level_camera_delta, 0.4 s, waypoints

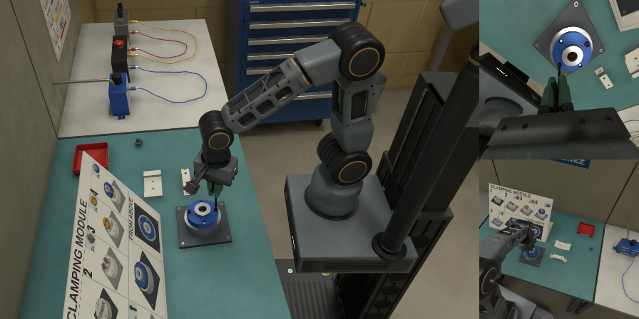R -27 760 705, 0 100 0, -94 0 33, 5. Base. Camera 903, 3 68 73, 100 -4 0

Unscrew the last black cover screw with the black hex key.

R500507500500500500495 B500500500
